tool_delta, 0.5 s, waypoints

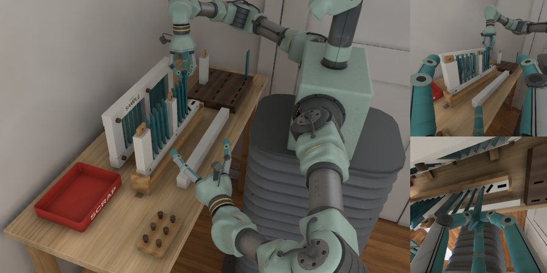R -63 638 1183, 5 99 -16, 91 2 41, 4, tips 0 -13 146, 6 5 144, -7 5 144. L 0 651 736, -31 -6 95, 83 -50 24, 142, tips 0 82 147, 71 -41 147, -71 -41 147. Base. Camera 847, 1 61 79, 100 -2 0

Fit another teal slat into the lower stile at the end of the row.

R502501515500500500496t500515491i499491497m501492497 L500500500 B500500500
